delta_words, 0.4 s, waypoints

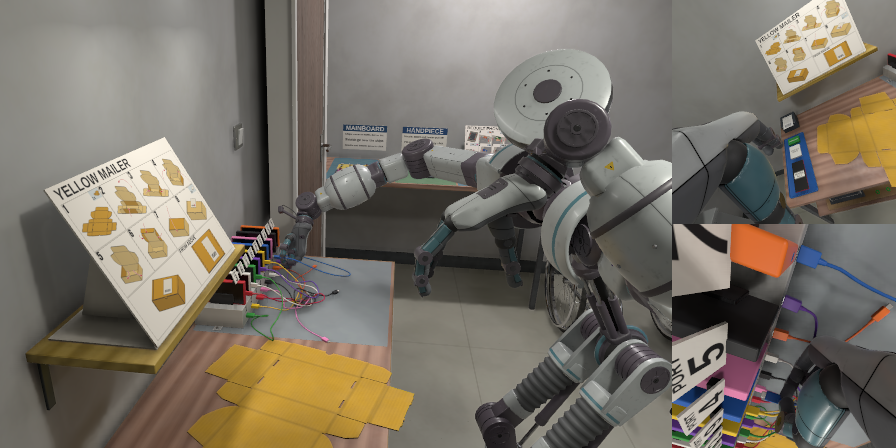R -167 731 1627, -33 2 -94, 13 99 -2, 0, tips 24 49 134, 28 65 136, 9 56 78. L 208 346 710, 0 100 0, 100 0 10, 119, tips 21 14 152, 30 -130 154, 6 -130 154. Base. Camera 825, 1 35 94, 100 -2 0

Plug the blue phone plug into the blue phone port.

R left 1 up 4 tipnear 15 cw 3 tipleft 1t503518490i504483489m500500500 L right 0 B500500500
